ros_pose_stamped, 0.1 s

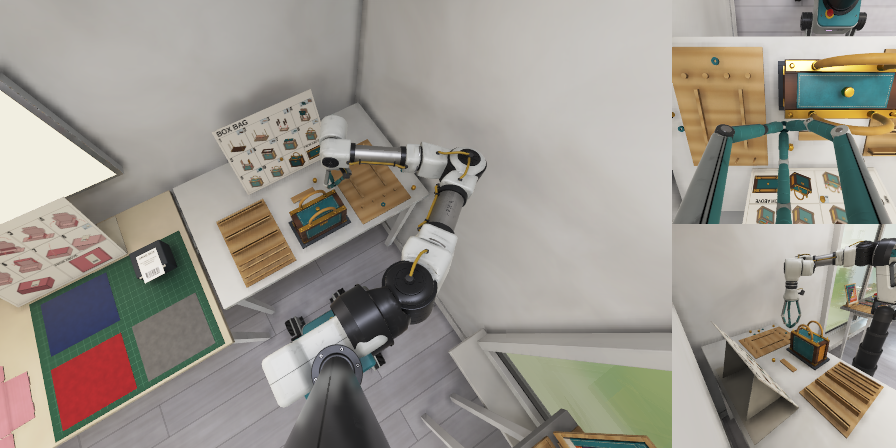R 502 -298 169, 0 0 -100, 50 87 1, 6, tips 0 -8 198, 9 5 198, -9 4 199. Base. Camera 29 -38 1134, 31 -18 -93, -50 -87 0
pose: {position: {x: 0.5016, y: -0.2976, z: 0.1691}, orientation: {x: 0.258, y: 0.966, z: 0.003, w: 0.000}}
gripper: {position: 0.0060}
thumb: {thumb_x: 0.0000, thumb_y: -0.0084, thumb_z: 0.1983}
index: {index_x: 0.0088, index_y: 0.0049, index_z: 0.1985}
middle: {middle_x: -0.0086, middle_y: 0.0044, middle_z: 0.1986}
base: {forward: 0.0000, left: 0.0000, turn_left: 0.000}

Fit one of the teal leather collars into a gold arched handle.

pose: {position: {x: 0.4903, y: -0.2881, z: 0.1667}, orientation: {x: 0.258, y: 0.966, z: 0.003, w: 0.001}}
gripper: {position: 0.0000}
thumb: {thumb_x: 0.0000, thumb_y: -0.0042, thumb_z: 0.1970}
index: {index_x: 0.0022, index_y: 0.0011, index_z: 0.1960}
middle: {middle_x: -0.0017, middle_y: 0.0008, middle_z: 0.1961}
base: {forward: -0.0002, left: 0.0001, turn_left: 0.000}
